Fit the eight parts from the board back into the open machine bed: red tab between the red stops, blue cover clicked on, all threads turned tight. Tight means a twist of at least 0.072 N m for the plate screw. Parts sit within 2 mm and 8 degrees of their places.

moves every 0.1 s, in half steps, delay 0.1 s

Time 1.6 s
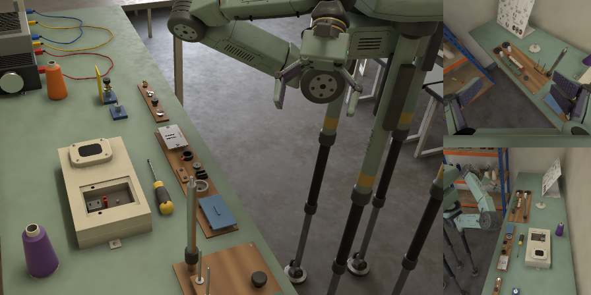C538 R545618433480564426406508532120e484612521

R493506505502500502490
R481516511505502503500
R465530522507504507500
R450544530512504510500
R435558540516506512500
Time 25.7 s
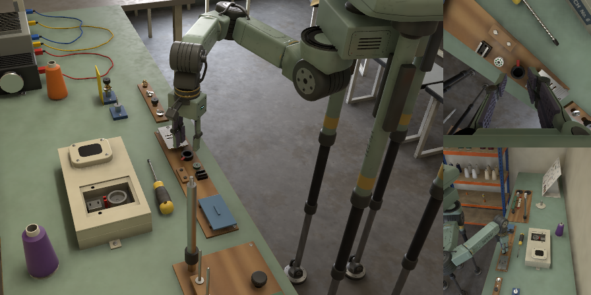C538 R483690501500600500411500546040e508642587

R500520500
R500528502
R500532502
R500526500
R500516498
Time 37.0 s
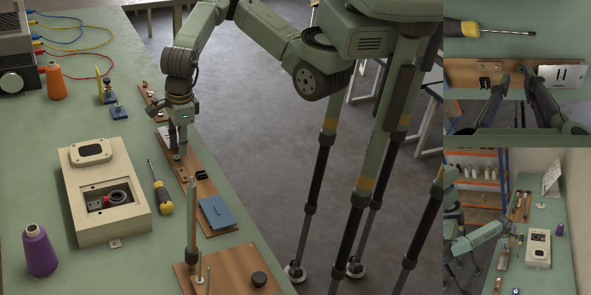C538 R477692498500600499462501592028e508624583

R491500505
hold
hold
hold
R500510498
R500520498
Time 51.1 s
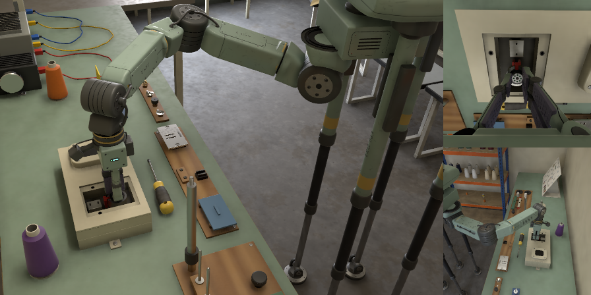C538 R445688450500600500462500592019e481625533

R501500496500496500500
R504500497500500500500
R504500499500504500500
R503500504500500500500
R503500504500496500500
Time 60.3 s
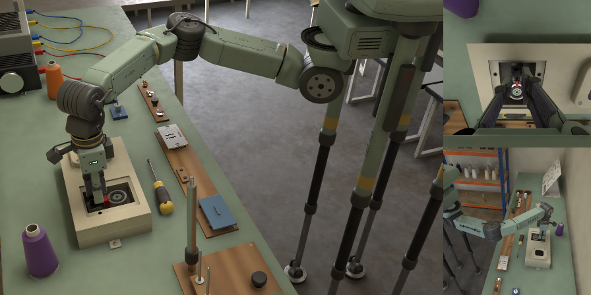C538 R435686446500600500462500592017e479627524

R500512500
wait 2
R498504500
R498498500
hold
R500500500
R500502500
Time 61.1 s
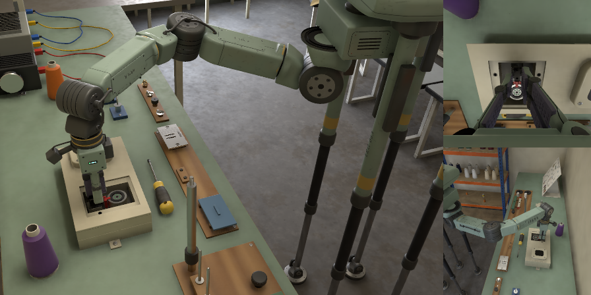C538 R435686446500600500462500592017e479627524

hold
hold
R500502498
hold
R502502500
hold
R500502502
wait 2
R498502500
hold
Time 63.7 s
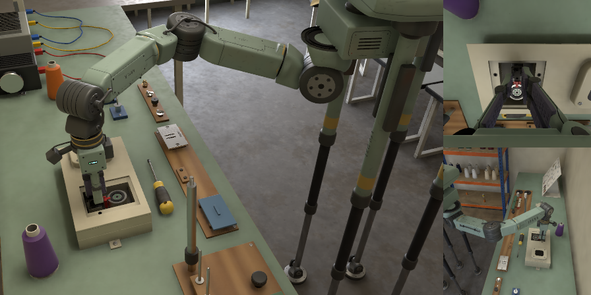C538 R435686446500600500462500592017e479627524

R502502502500500500500
R500502502
R498502502
R496502501
hold
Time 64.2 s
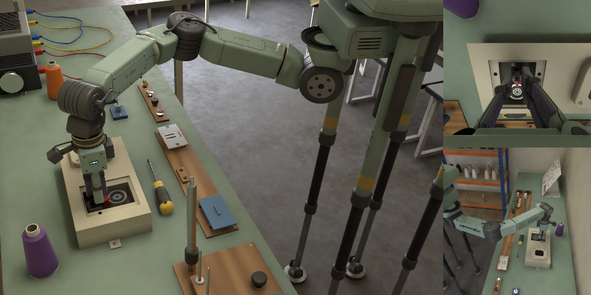C538 R435686446500600500462500593017e479627525

R500502498
hold
R500506498
R500508500
R500510500
R500512500
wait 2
R500504500
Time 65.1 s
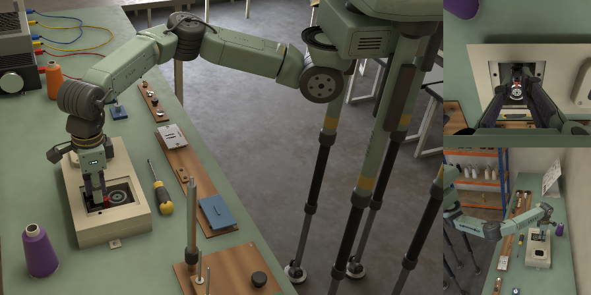C538 R435686446500600500462500593017e479627524

R500498500
hold
R502500500
R502502498
hold
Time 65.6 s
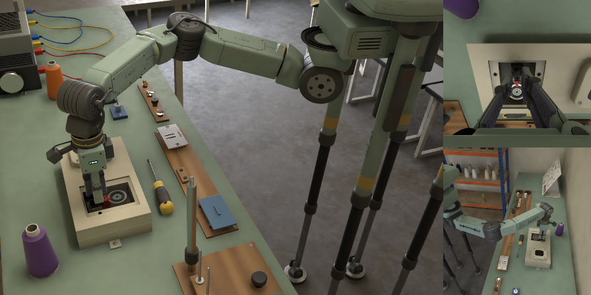C538 R435686446500600500462500593017e479627524

R500502500
R500502502500502500500
R500502502500500500500
R498502502500498500500
R496502501500500500500
hold
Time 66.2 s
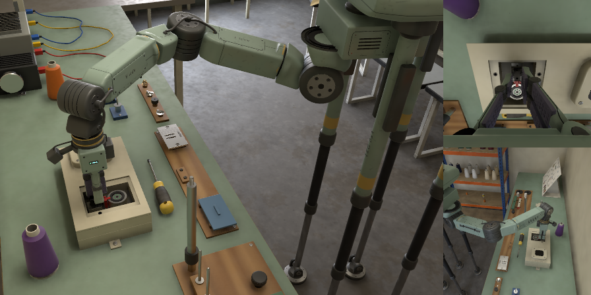C538 R435686446500600500462500593017e479627525

R500502498
R502502498500498500500
R502502498500500500500
R504502497
R502506500
R500508502
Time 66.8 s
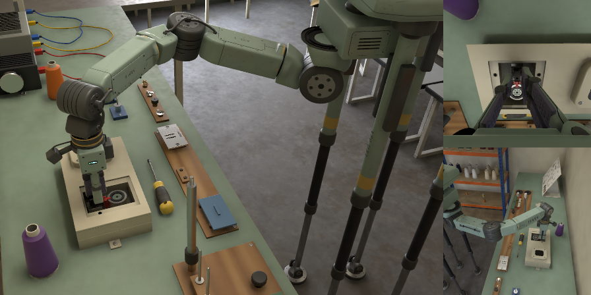C538 R435686446500600500463500593017e479627524

R498510502
R498512502
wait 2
R498506500
R498498500
hold
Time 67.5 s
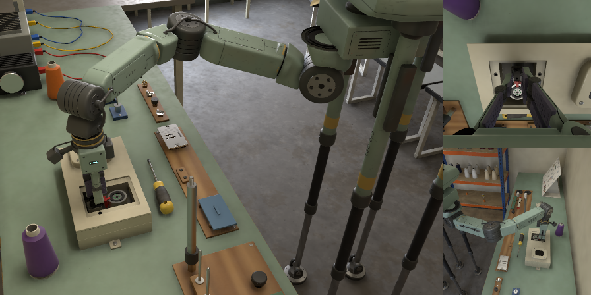C538 R435686445500600500463500593017e479627524

R500500500
R502502502500498500500
hold
R500502502500500500500
R498502502500504500500
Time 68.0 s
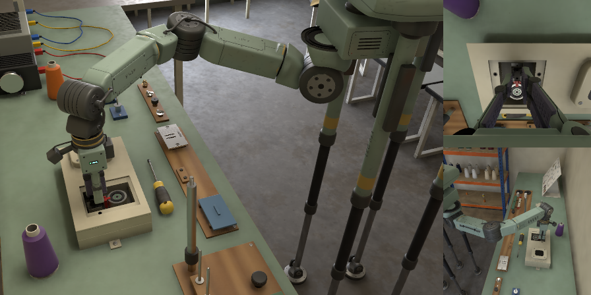C538 R435686446500600500462500592017e479627525

R496502501500502500500
R496502499500498500500
R497502496500498500500
R501502496500502500500
R504502497500500500500
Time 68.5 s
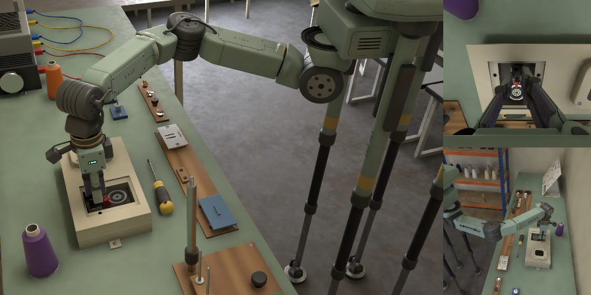C538 R435686446500600500462500593017e479627524

R504502499
R502502502
R503502504500502500500
R500506502
R498508500500500500500
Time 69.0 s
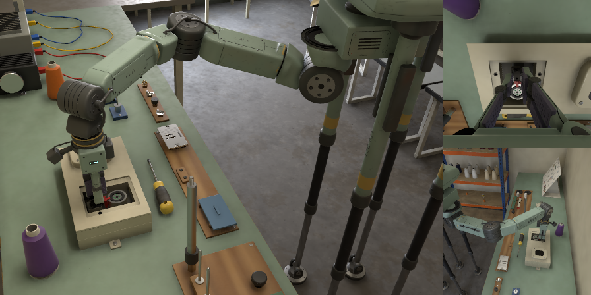C538 R436686446500600500463500593017e479627525

R496510501
R496512501
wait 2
R498504500
R498498500
hold
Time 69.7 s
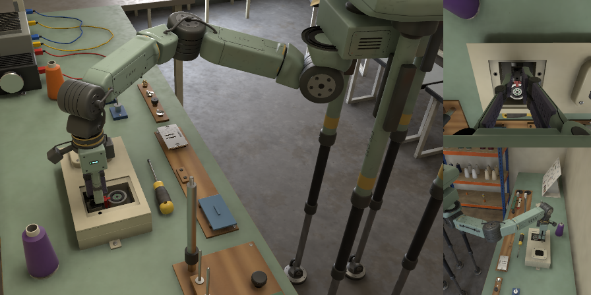C538 R436686446500600500463500593017e479627525

R498500500
R498502502500498500500
hold
R498502500500500500500
R498502498500504500500
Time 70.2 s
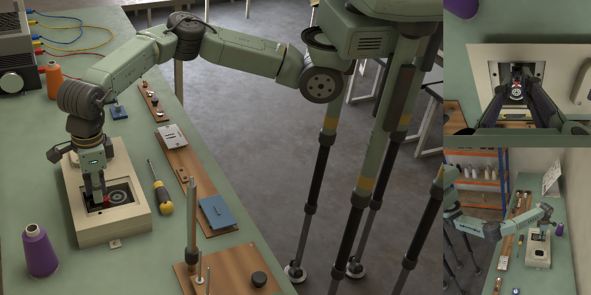C538 R435686446500600500462500592017e479627525

R499502496500502500500
R501502496500496500500
R504502497500498500500
R504502499500504500500
R504502501500502500500
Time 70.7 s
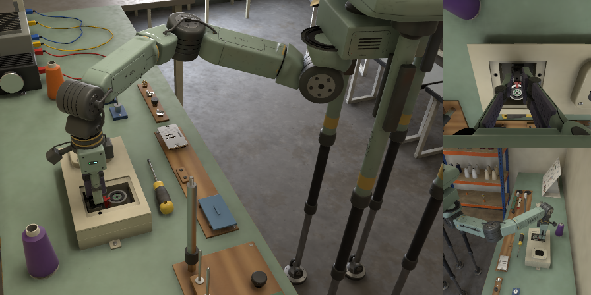C538 R435686445500600500463500593017e479627524

R503502504500496500500
R499502504500498500500
R495502505500504500500
R496506501
R498508498500500500500
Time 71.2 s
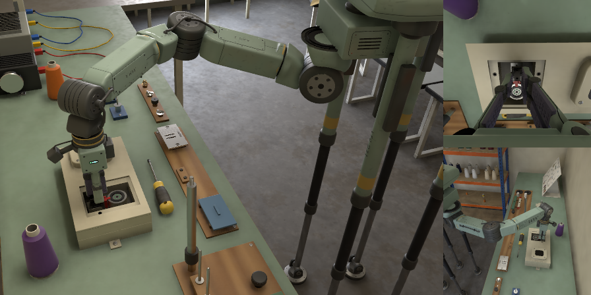C538 R435686446500600500463500593017e479627525

R499510496
R500512498
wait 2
R500506498
R500500498
R495500497500498500500
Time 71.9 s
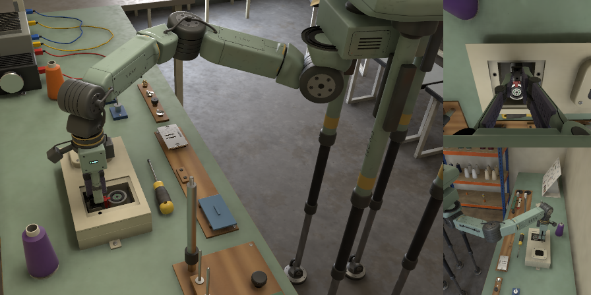C538 R435686446500600500463500593017e479627525

R493500495
R495504497500498500500
R498508498
R498508500
R500506500
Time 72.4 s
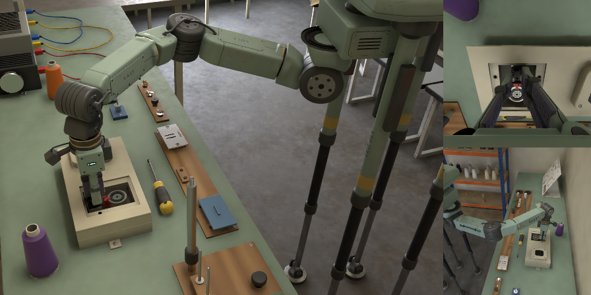C538 R434687445500600500462500592017e479627524

hold
hold
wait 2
R500500500500500500510
R500500500500500500509
hold
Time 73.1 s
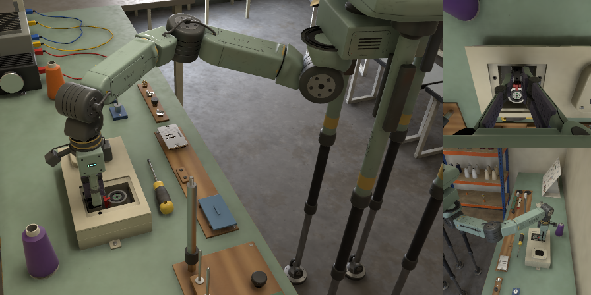C538 R434688445500600500462500592018e479628524

hold
hold
hold
hold
hold
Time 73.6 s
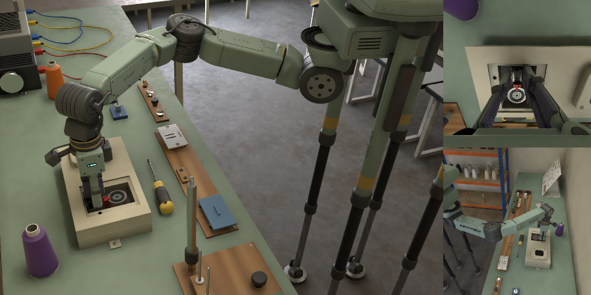C538 R434688445500600500462500592026e479628524

hold
R500492500500500500540
R500482502500500502540
R504468512497500509540
R510460525495500517540
R518466548489500534540
R527480567485500549540
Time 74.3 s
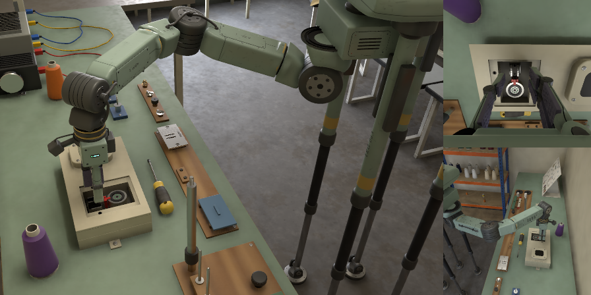C538 R435682448493600498462499592051e481623529

R535490584481500558540e553490658
R540490591479498562540e565510660
R543492596483498557533e578514648
R551496605485498549500
R556502611492498528500
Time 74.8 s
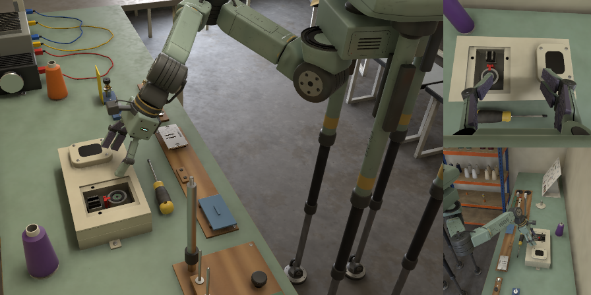C538 R444678470445582484463494593095e496620568

R556510615500498502500
R552520611508500476500
R552528611517500453500
R553532607521500438500
R553532603523498430500
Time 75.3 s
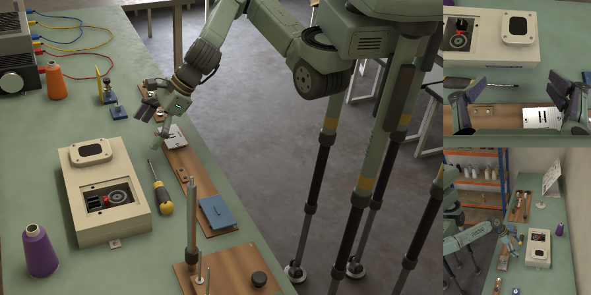C538 R459681499448584484462494592110e522621593

R548532588520498434500
R542532572517498441500
R528532548512498460500
R514532524509498478500
R505524507505500491500
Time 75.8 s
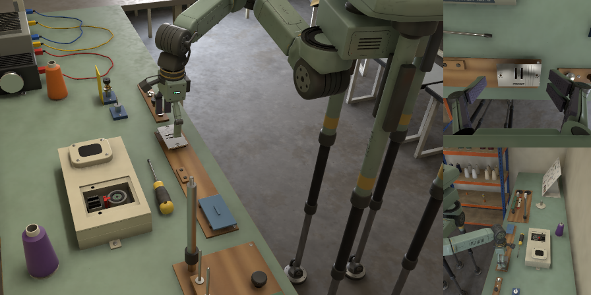C538 R470690520496600498460500592110e526620594

hold
hold
R500500500
R500510500
R500520500
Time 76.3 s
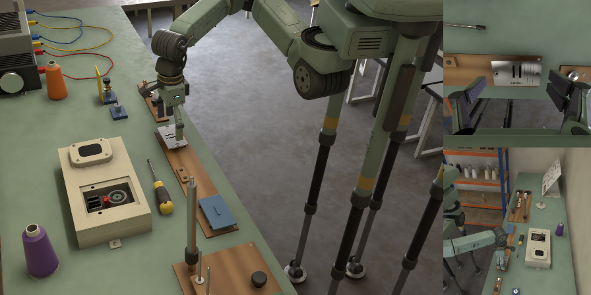C538 R471693521500600500460500592110e524621594

R500528498
R500530498500498500500
R500526500
R500516500
R500506500
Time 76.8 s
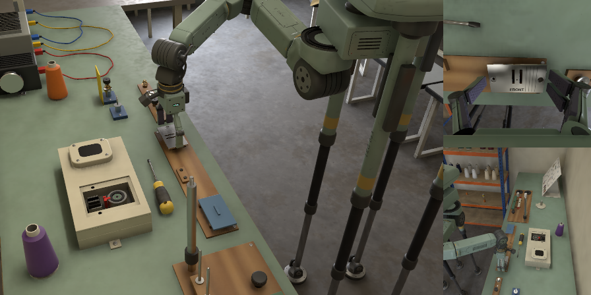C538 R471699521500600500459500591110e523624594

R500502500
hold
hold
R500500500500500500490
hold
hold
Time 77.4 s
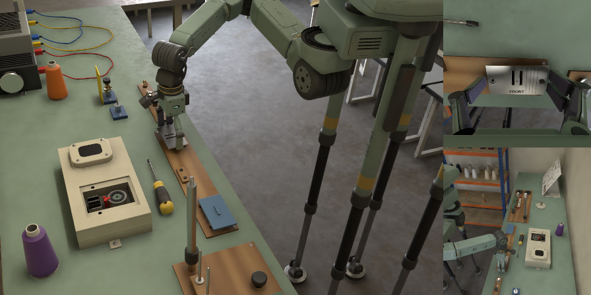C538 R470700521500600500459500591109e522624594

hold
hold
R500500500500500500495
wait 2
R500492500
R500482500
R500464498
